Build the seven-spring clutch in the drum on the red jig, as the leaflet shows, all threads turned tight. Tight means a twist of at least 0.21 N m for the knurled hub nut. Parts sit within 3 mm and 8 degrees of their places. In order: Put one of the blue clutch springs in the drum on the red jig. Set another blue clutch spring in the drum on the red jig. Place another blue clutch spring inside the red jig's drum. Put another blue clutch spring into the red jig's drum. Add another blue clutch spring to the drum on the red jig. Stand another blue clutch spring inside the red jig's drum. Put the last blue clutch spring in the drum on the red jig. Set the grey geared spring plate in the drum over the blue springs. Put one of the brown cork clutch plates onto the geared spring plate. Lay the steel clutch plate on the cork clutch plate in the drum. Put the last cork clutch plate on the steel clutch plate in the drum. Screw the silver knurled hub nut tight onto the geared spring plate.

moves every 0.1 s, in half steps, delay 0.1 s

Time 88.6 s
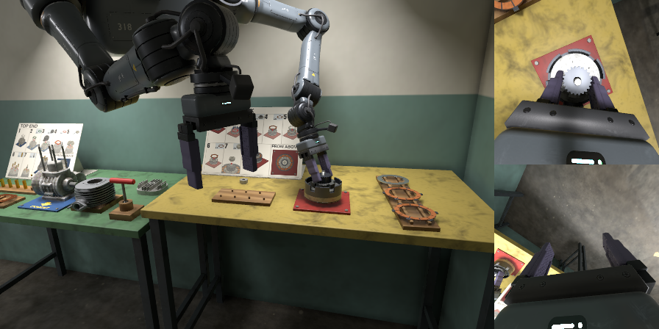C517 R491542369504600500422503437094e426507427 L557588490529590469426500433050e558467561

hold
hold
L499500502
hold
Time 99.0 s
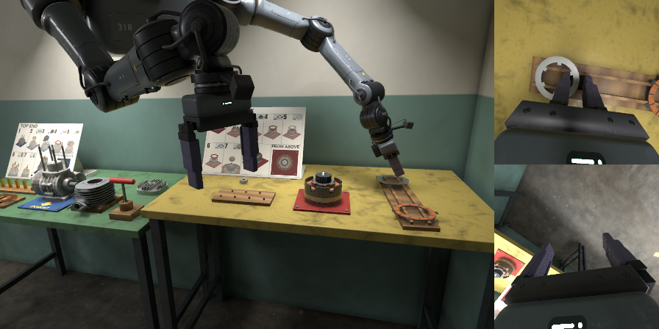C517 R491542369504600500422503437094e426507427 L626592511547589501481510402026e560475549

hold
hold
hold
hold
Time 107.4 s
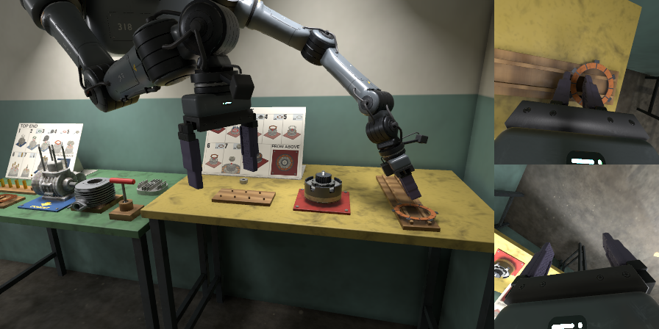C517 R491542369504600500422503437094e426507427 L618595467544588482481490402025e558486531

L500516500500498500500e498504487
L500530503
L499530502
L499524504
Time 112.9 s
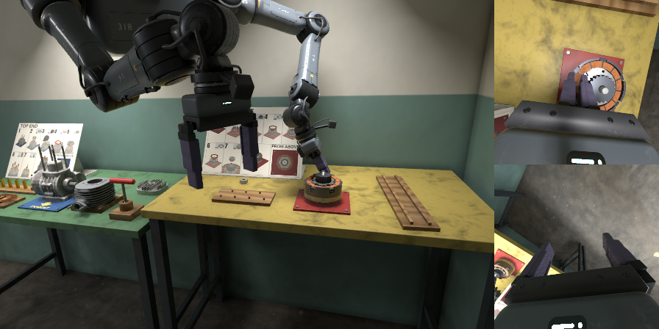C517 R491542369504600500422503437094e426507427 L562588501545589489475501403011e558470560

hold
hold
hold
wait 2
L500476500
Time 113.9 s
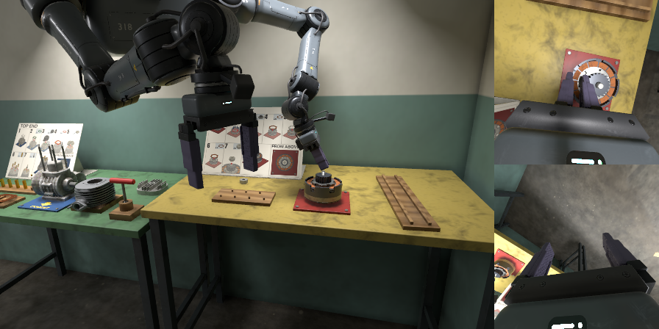C517 R491542369504600500422503437094e426507427 L559581502544589490478500402016e558465562

L411506550497472516500
L415512548497470516500
L417514547497470519500
L421516545497470519500
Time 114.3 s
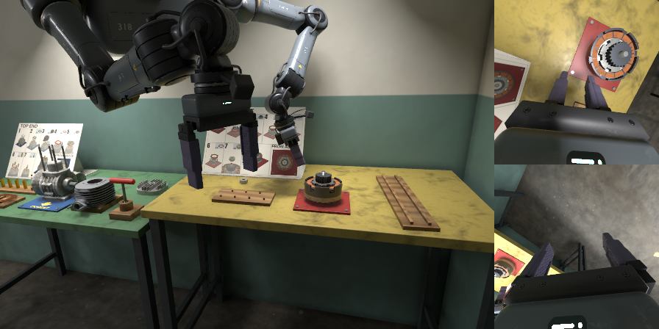C517 R491542369504600500422503437094e426507427 L540581513535594496499496400042e557465564

L424516542498470517500
L422518541498472517500
L422520541496472517500
L424522542496470517500e495514503
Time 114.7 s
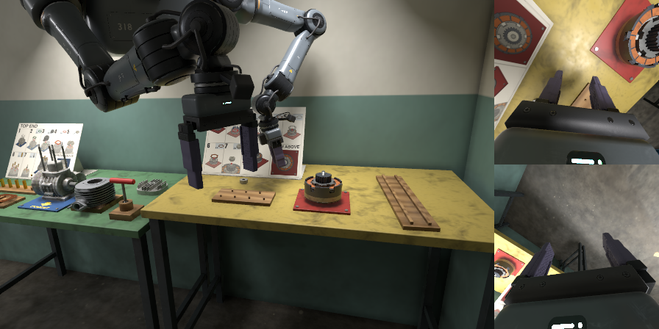C517 R491542369504600500422503437094e426507427 L522585522523597500522495402052e556467565

L424522542497470519500e494518500
L419526541496470517500e492526501
L415532546497472516500e485538505
L421538542497476516500e483542504
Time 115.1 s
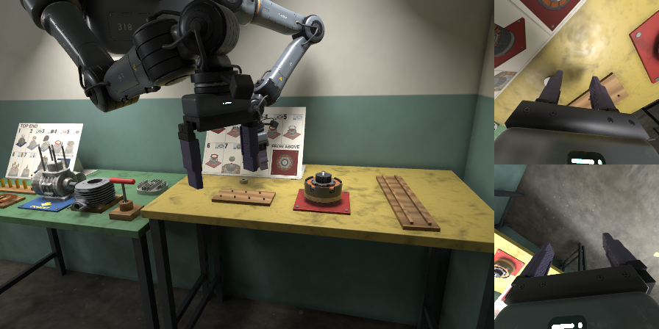C517 R491542369504600500422503437094e426507427 L505590531510600501544497410052e554472566

L433542537497480513500
L460538521499488507500
L483532507500494503500
L498518499
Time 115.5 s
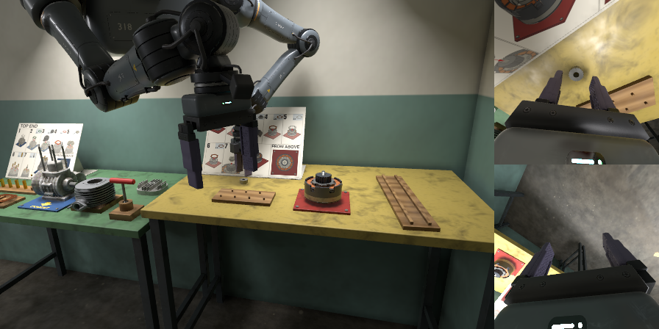C517 R491542369504600500422503437094e426507427 L491598539501600500557500418052e550481566

hold
hold
hold
hold
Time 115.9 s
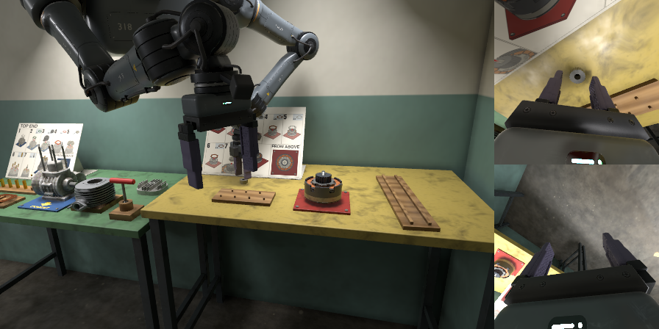C517 R491542369504600500422503437094e426507427 L491601539500600500558500418052e550483565

L500514500
L501528498
L501530498
L500522500
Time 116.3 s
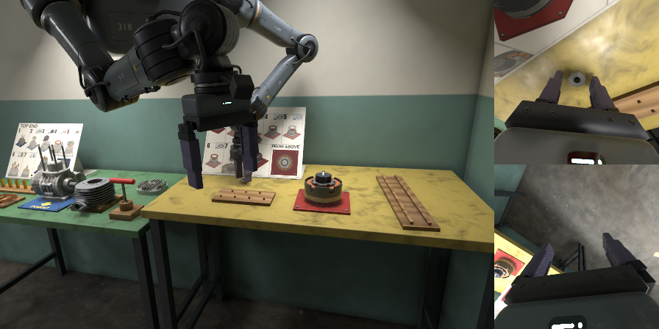C517 R491542369504600500422503437094e426507427 L491605539500600500558500418052e549485565

L502512501
hold
L500500500
L498500499499500502464
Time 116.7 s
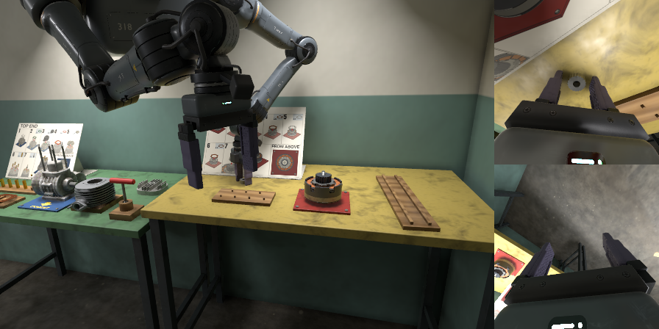C517 R491542369504600500422503437094e426507427 L491607539500600500558500418052e548487564

hold
hold
hold
hold
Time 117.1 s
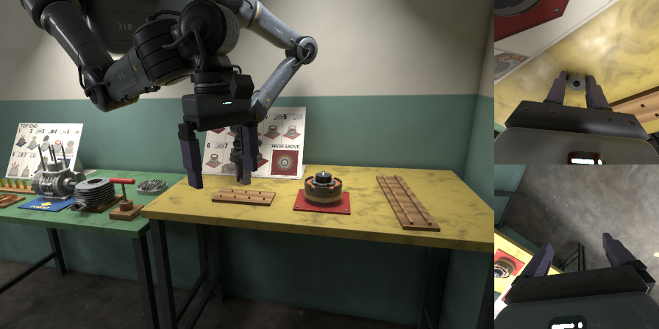C517 R491542369504600500422503437094e426507427 L491607539500600500558500418032e548487564

hold
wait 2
L510476495500498500500
L520452486500494500500
L546446468501484498500
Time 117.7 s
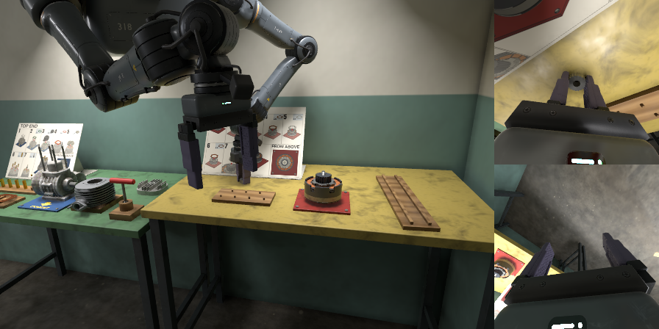C517 R491542369504600500422503437094e426507427 L491605538500600500558500419031e549485565

L567450450500476500500
L578454441500472500500
L581458441500470500500
L581462441502468501500
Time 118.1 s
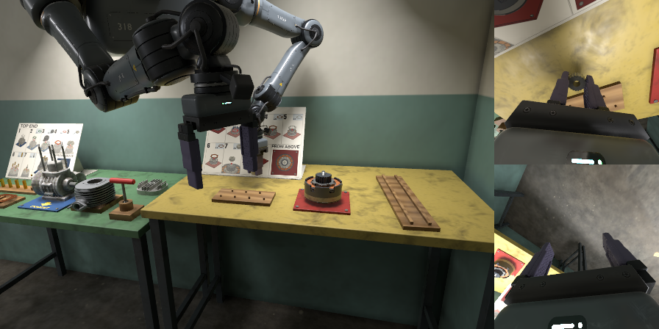C517 R491542369504600500422503437094e426507427 L504594529500600499570499429031e554473565

L581464441502464501500
L582466439500464500500
L582466439500464500500
L581468438500464500500
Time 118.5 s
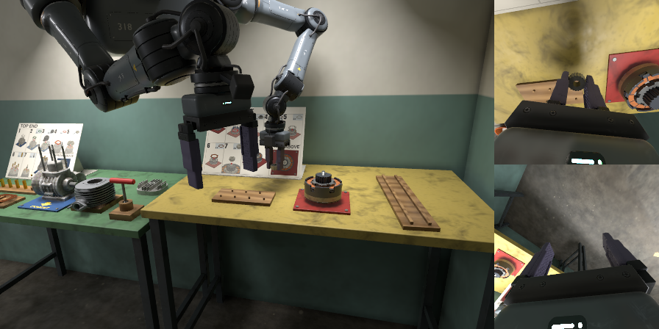C517 R491542369504600500422503437094e426507427 L522586516500600499586500450031e557466563

L582470439501464498500
L582474439500468500500
L584476438500470500500
L579482439500474500500
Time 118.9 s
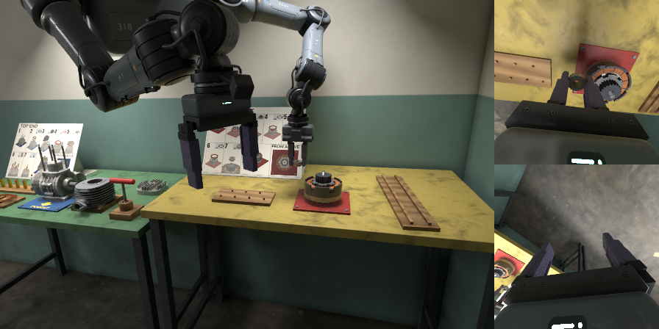C517 R491542369504600500422503437094e426507427 L540579502500600500597500474031e559465560

L573490444500478500500
L550504461501486498500
L524514481501492498500
L508514494
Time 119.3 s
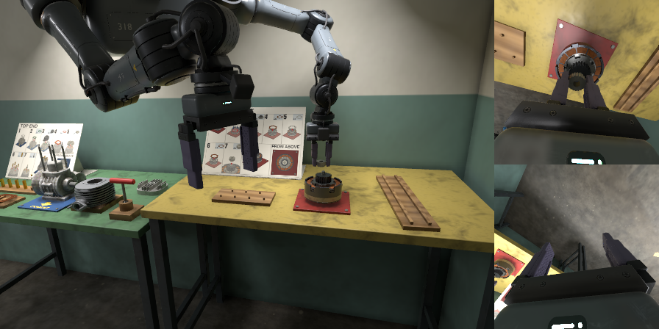C517 R491542369504600500422503437094e426507427 L556577491500600500600500490031e560469554

hold
hold
hold
hold
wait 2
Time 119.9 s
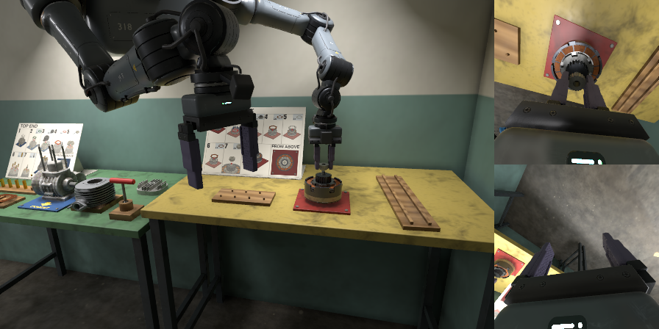C517 R491542369504600500422503437094e426507427 L557579490500600500600500492031e560470553

L500504500
L500510500e502498494
L500512500
L500508500
L499510502
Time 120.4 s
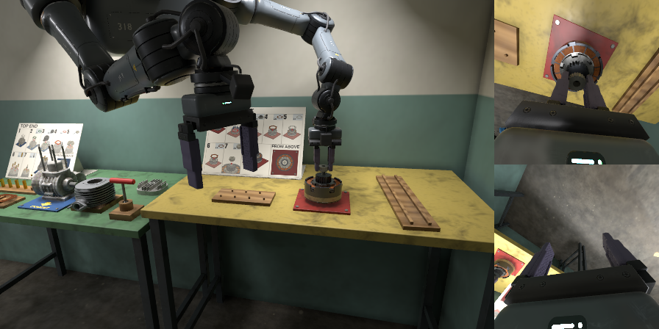C517 R491542369504600500422503437094e426507427 L557580490500600500600500492031e560470552

L500510500
hold
hold
L500504500500544500500
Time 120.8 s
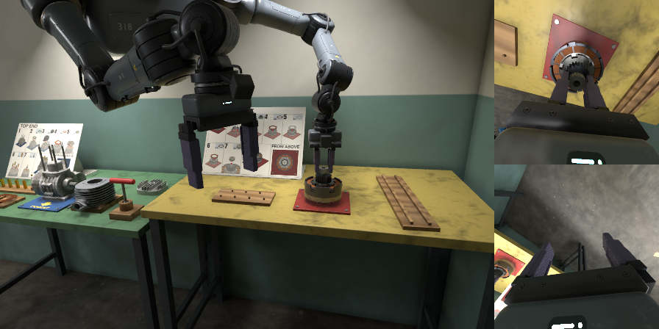C517 R491542369504600500422503437094e426507427 L557582490500600500600500492031e560471551

L500504500500586500500
L500504500500600500500
L500504500500602500500
L500504500500602500500
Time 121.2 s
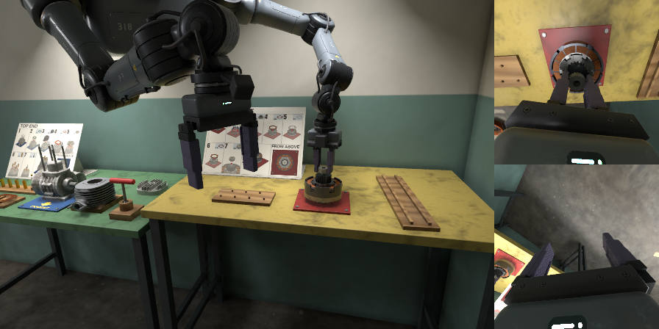C517 R491542369504600500422503437094e426507427 L557582490500600500583500445031e560471551

L500504500500604500500
L500504500500604500500
L500502500500602500500
L500502500500602500500
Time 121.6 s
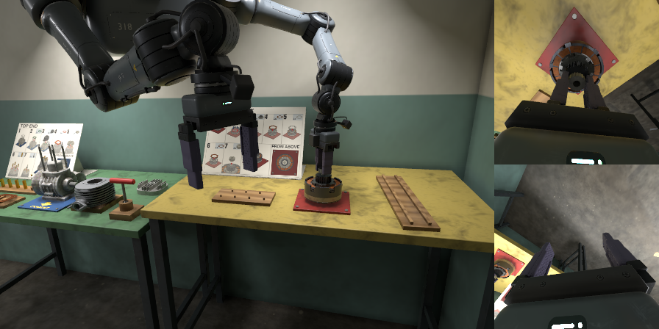C517 R491542369504600500422503437094e426507427 L557582490500600500521500402031e561470551

L500502500500602500500
L500502500500602500500
L500502500500604500500
L500502500500604500500e504494493
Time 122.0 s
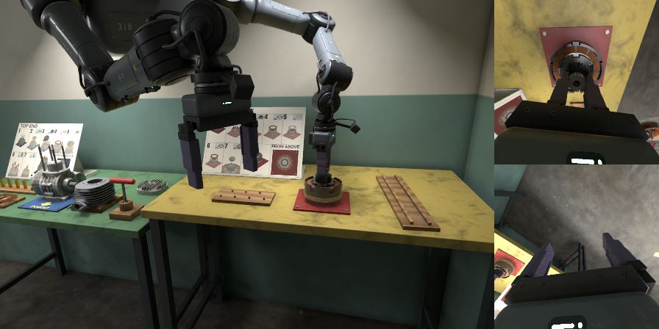C517 R491542369504600500422503437094e426507427 L557582490500600500447500415031e561470551

L500502500500602500500
L500502500500602500500
L500502500500604500500
L500502500500604500500
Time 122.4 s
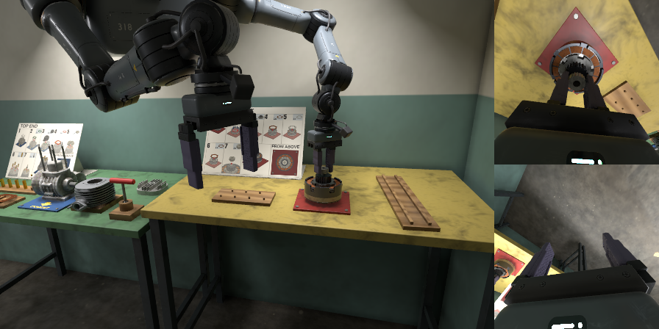C517 R491542369504600500422503437094e426507427 L557582490500600500403500476031e561469550

L500502500500602500500
L500502500500602500500
L500502500500602500500
L500502500500602500500
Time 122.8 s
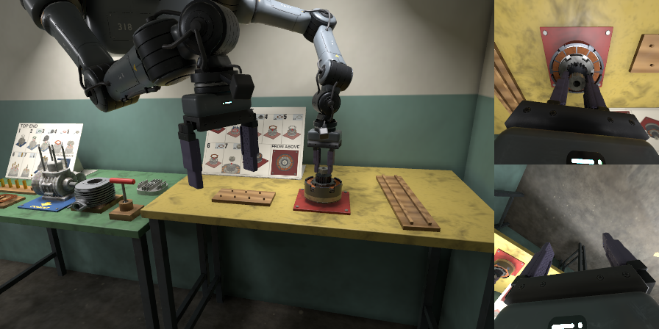C517 R491542369504600500422503437094e426507427 L557582490500600500414500551031e562469549

L500502500500596500500
L500502500500560500500
hold
L500502500500504500500
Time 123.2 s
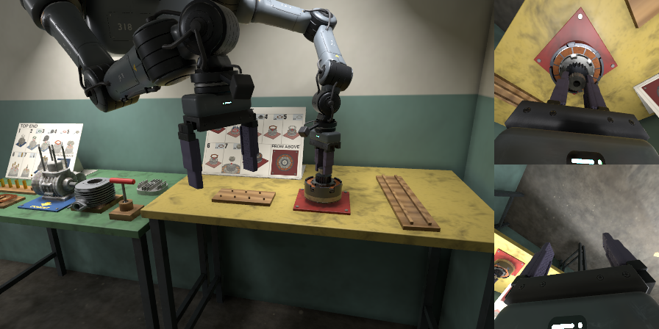C517 R491542369504600500422503437094e426507427 L557582490500600500459500591031e562468549

hold
hold
L500500500
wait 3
L500500500500500500510
L500502500500498500500
L500502500500496500500
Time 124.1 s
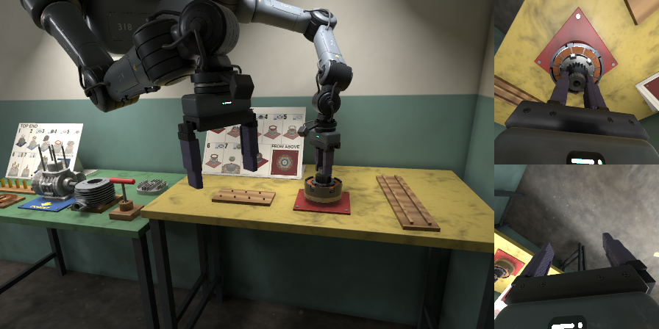C517 R491542369504600500422503437094e426507427 L557582490500600500463500593031e562468549

L500502500500494500500
L500500500500490500500
L500500500500480500500
L500500500500444500500
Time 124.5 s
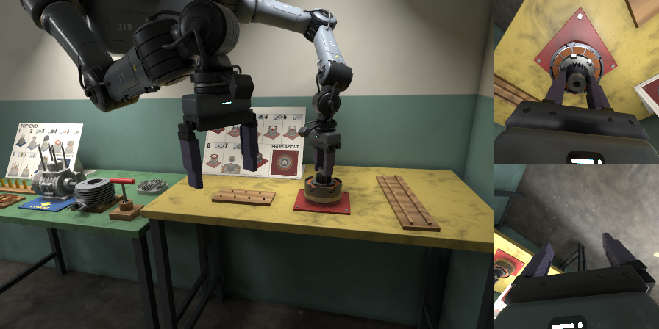C517 R491542369504600500422503437094e426507427 L557582490500600500458500591041e562468549

L500500500500410500500
L500500500500394500500
L500500500500390500500
L499500502500390500500
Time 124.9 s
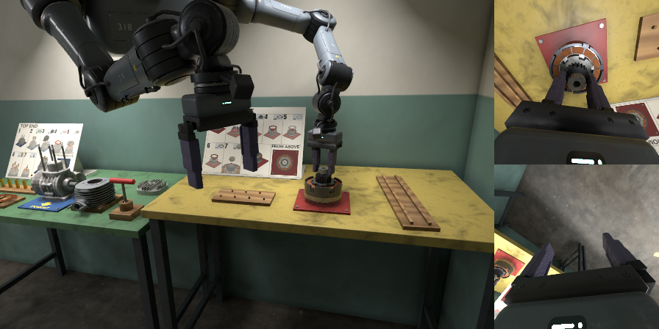C517 R491542369504600500422503437094e426507427 L557582490500600500421500561041e561469550

L500500500500390500500
L500500500500390500500
L500500500500390500500
L498500499500390500500
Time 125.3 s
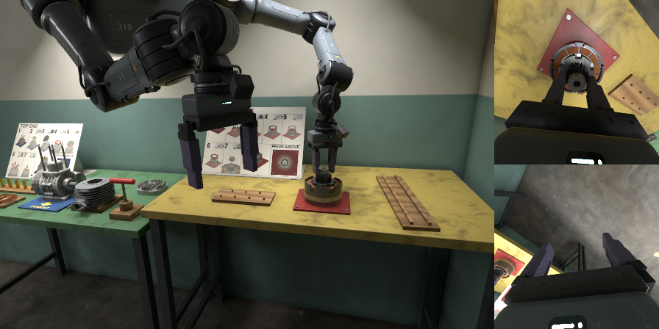C517 R491542369504600500422503437094e426507427 L557582490500600500404500471041e561470550

L500500500500392500500
L500500500500392500500e501498498
L500500500500390500500
L501498498500390500500
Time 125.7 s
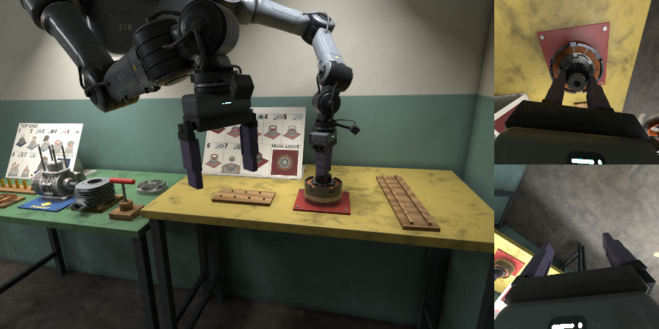C517 R491542369504600500422503437094e426507427 L557582490500600500456500410041e561470551

L499500502500390500500
L500500500500390500500
L500500500500390500500
L500500500500390500500
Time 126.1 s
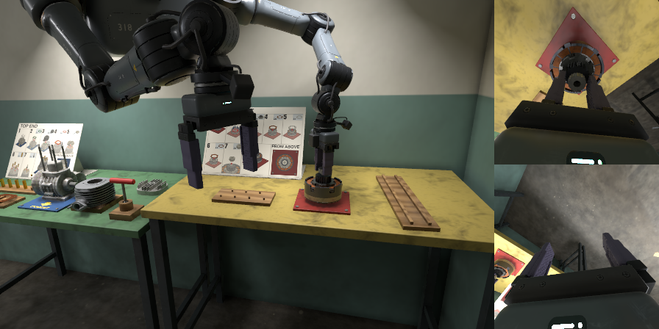C517 R491542369504600500422503437094e426507427 L557582490500600500538500407041e560471552

L500502500502390501500
L500500500502390501500
L500500500500390500500
L500500500500390500500
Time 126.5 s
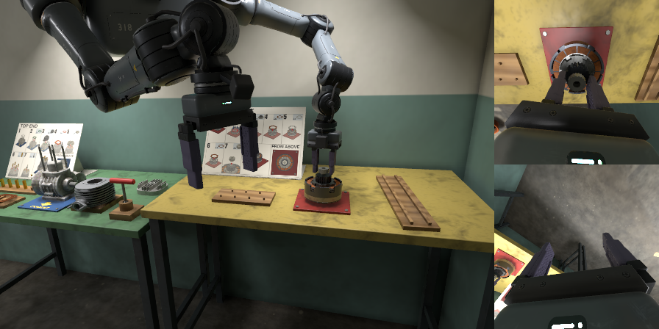C517 R491542369504600500422503437094e426507427 L557582490500600500594500466041e560472552

L500500500500392500500
L500500500500392500500e500498500
L500500500500390500500
L501500498500390500500
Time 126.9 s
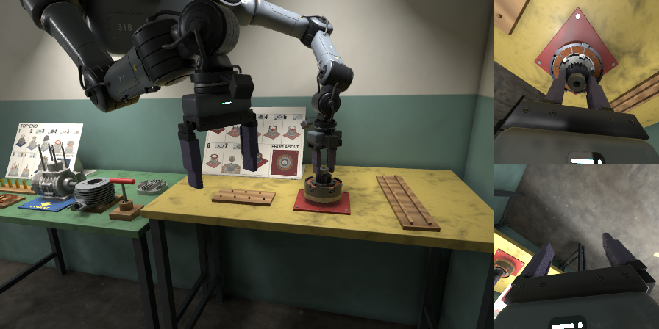C517 R491542369504600500422503437094e426507427 L557582490500600500589500546041e560473552

L499500502500398500479
L499500502500436500500
L500500500
L500500497500500500500
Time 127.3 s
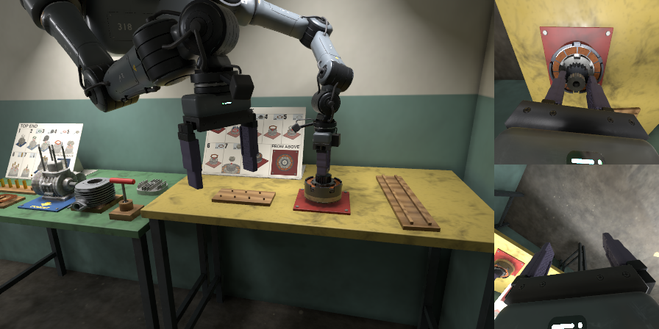C517 R491542369504600500422503437094e426507427 L557582490500600500539500592041e559474553

L498500499500506500500
L500500500500510500500
L500500500500520500500
L500500500500556500500
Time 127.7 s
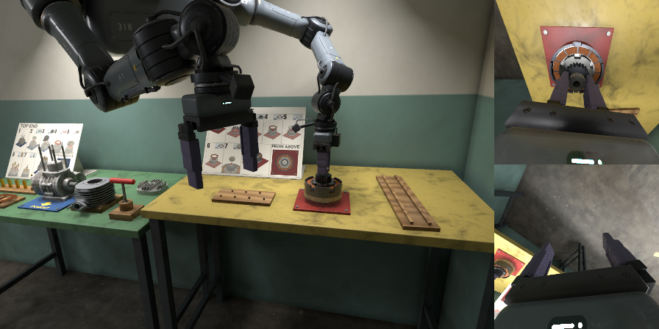C517 R491542369504600500422503437094e426507427 L557582490500600500541500591031e559474553

L500500500500590500500
L500500500500606500500
L500500500500608500500
L500500500500610500500
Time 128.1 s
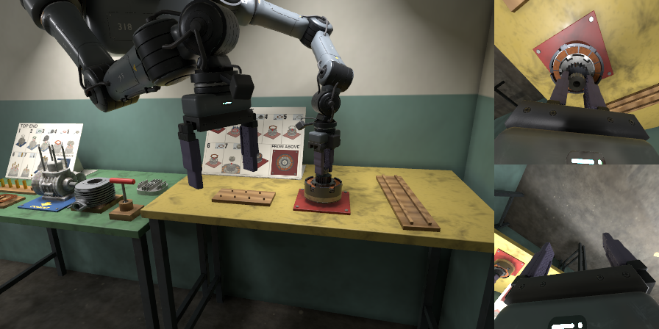C517 R491542369504600500422503437094e426507427 L557582490500600500585500553031e559473552

L500500500500610500500
L500500500500608500500
L500500500500608500500e504492495
L500500500500610500500
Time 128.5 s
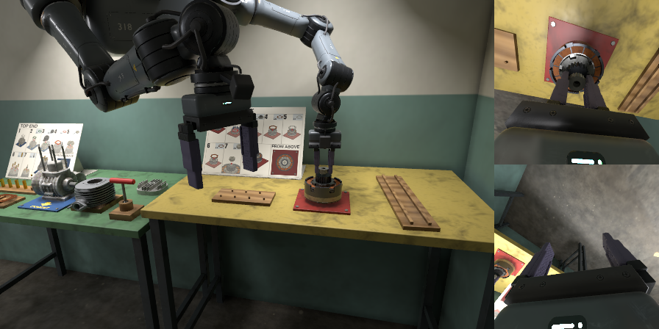C517 R491542369504600500422503437094e426507427 L557582490500600500596500473031e560473552

L500500500500610500500
L500500500500610500500
L500500500500608500500
L500500500500608500500
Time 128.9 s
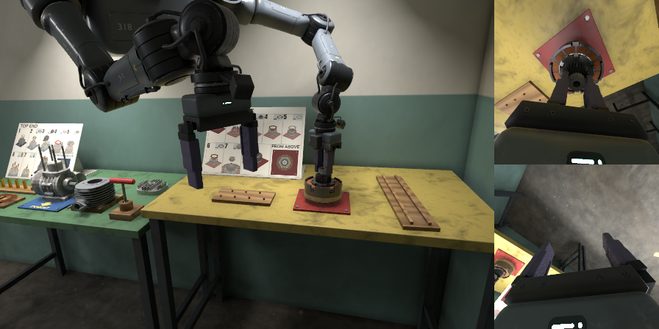C517 R491542369504600500422503437094e426507427 L557582490500600500545500411031e560471551

L500500500500610500500
L500500500500610500500
L500500500500608500500
L500500500500608500500
